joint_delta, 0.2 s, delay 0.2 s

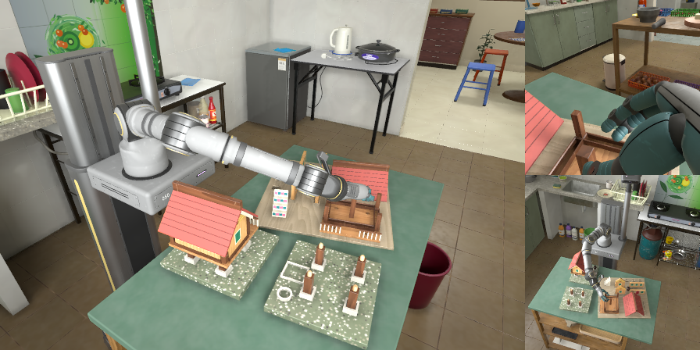R joints 21 77 55 58 3 31 -15, 651 219 115, -20 72 -67, 96 27 0, 32, tips 13 17 105, 18 61 106, 3 62 105. Torso joints 582. Base. Camera 839 -556 641, -46 72 -52, 84 54 -1

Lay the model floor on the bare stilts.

R479530498495498472487483t501508499i499493499m500495499 B500500500
